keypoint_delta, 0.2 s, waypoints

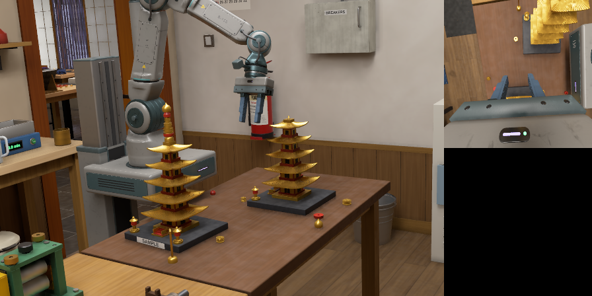R 63 314 1753, -19 94 -27, -81 1 58, 42. Base. Camera 631, -1 22 98, 100 6 0

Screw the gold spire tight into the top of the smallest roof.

R376493348525510528518510533 B500500500
